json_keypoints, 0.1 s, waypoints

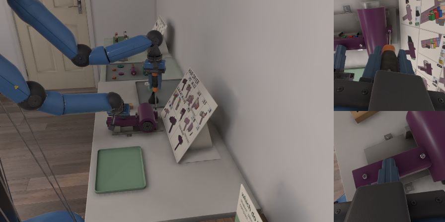R 454 272 88, 1 72 -70, 100 -1 0, 0. L 605 344 214, 1 0 -100, 100 -8 1, 30. Base. Camera 711 -944 802, -3 87 -49, 100 4 1
{"right": {"points": [453.0, 185.5, 171.7, 444.3, 271.8, 88.2, 464.3, 271.5, 88.2]}, "left": {"points": [603.6, 343.3, 333.8, 629.6, 341.6, 213.9, 579.5, 345.8, 213.6]}, "base": [0.0, 0.0, 0.000]}

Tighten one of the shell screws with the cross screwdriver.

{"right": {"points": [451.0, 185.2, 166.9, 441.4, 270.0, 82.0, 461.4, 269.7, 81.9]}, "left": {"points": [605.7, 343.7, 333.4, 615.2, 348.7, 213.5, 597.0, 340.5, 213.4]}, "base": [-0.1, 0.5, 0.000]}
